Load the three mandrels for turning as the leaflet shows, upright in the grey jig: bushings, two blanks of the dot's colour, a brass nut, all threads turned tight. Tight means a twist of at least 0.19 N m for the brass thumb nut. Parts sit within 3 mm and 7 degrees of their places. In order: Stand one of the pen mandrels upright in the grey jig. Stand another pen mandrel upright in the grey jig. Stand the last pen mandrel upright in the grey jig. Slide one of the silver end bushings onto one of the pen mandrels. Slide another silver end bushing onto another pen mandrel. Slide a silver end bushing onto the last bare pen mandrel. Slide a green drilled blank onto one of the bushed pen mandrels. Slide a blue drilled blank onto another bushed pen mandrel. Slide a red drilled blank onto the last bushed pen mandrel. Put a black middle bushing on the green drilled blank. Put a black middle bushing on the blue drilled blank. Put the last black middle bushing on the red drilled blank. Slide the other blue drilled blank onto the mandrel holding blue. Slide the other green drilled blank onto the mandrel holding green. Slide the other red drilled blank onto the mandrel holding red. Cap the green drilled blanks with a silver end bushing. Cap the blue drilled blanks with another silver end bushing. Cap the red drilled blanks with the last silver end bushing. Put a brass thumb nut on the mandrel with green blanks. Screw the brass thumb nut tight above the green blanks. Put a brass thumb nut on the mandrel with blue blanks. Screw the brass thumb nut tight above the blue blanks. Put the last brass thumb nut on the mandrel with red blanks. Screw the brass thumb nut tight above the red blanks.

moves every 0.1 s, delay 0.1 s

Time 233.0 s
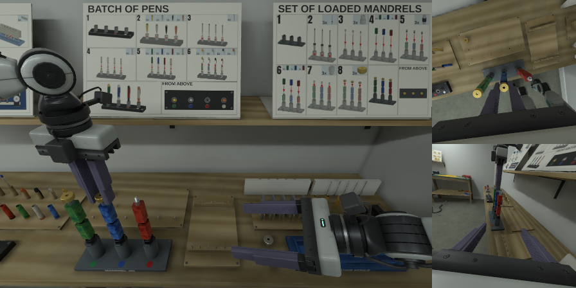C531 R516590318411534529531500595099e626522263 L441578327500600500597500477023e386513275 E504531

L501500500500557500500
L501500500500557500500e499505501
L500500500500558500500
L500500500500558500500e499504501
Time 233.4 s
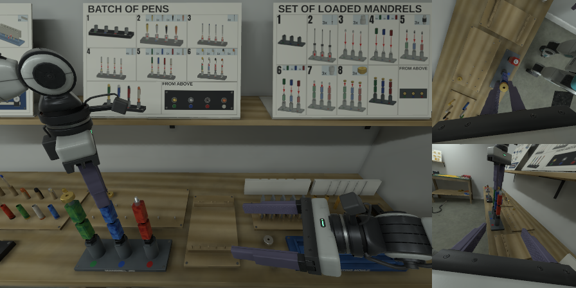C531 R516590318411534529531500595099e626522263 L441578327500600500546500411023e386515276 E504531

L500500500499557500500
L500500500500557500500
L500500500500557500500e499503500
L500500500500557500500
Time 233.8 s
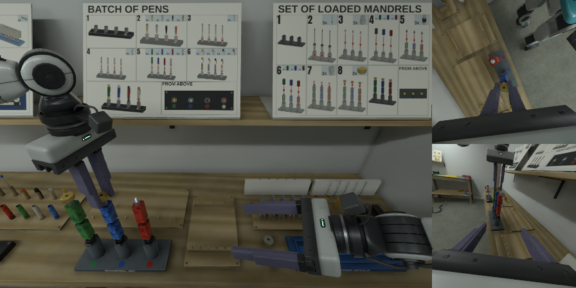C531 R516590318411534529531500595099e626522263 L441579327500600500462500408023e385518277 E504531

L500500500500557500500
L500500500500557500500e499505501
L500500500500557500500
L500500500500557500500e500503501
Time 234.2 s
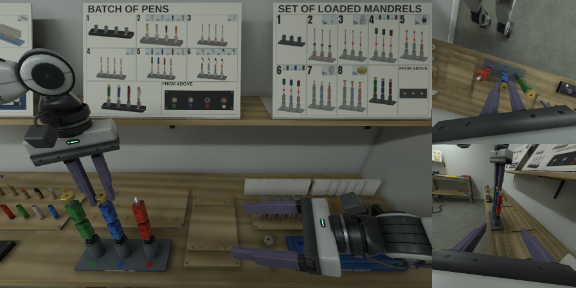C531 R516590318411534529531500595099e626522263 L441579327500600500409500459023e385519277 E504531

L500500500500558500500
L500500500500558500500
L500500500500553500500e500502501
L500500500500533500500
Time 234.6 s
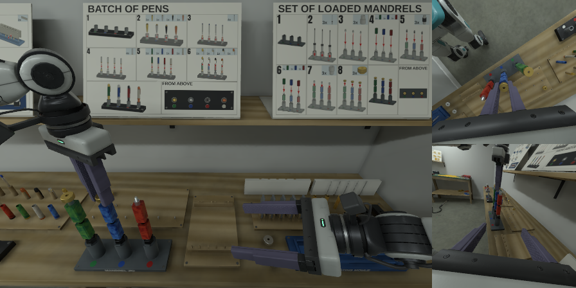C531 R516590318411534529531500595099e626522263 L441579327500600500414500552023e385521278 E504531

L500500500500512500500
hold
hold
L500500500500500500510
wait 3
